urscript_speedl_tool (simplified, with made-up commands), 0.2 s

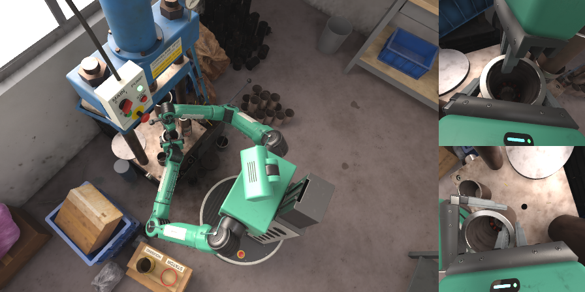R -206 1474 697, -13 99 -11, -59 1 80, 15. L -179 1493 668, -21 57 79, 97 1 25, 107. Base. Camera 2068, 7 92 38, 100 -7 0

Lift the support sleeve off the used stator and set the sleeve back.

right: speedl(in_tool([-0.049, -0.120, -0.002, 0.00, 0.00, 0.00]), a=5)
right: rq_move(255)
left: speedl(in_tool([-0.051, 0.094, -0.080, 0.00, 0.00, 0.00]), a=5)
left: rq_move(31)
set_base([0.000, 0.000, 0.00])
